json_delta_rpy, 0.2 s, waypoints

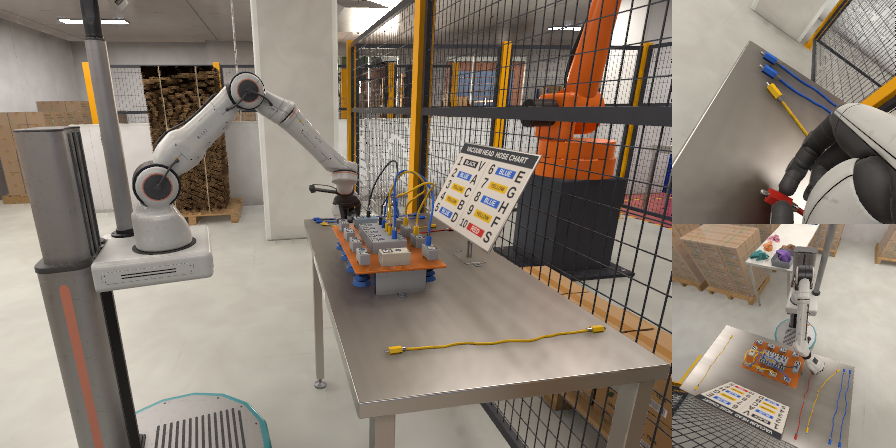R 667 205 896, 1 -1 -100, 36 93 0, 0, tips 24 51 154, 26 80 157, 9 62 99, -14 58 88, -30 56 80. Base. Camera 185 -1190 1368, 30 91 -28, 95 -32 -1

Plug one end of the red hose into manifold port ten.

{"arm": {"position": {"x": 30.2, "y": -0.4, "z": 68.9}, "rotation": {"roll": -7.0, "pitch": -8.4, "yaw": 2.7}, "thumb": {"thumb_x": 0.7, "thumb_y": 6.5, "thumb_z": -2.4}, "index": {"index_x": 0.9, "index_y": -6.6, "index_z": -2.9}, "middle": {"middle_x": -0.1, "middle_y": 0.2, "middle_z": -1.2}, "ring": {"ring_x": -1.0, "ring_y": 0.0, "ring_z": -1.0}, "little": {"little_x": 0.0, "little_y": 0.8, "little_z": -0.5}}, "base": {"forward": -0.5, "left": 0.4, "turn_left": 0.0}}
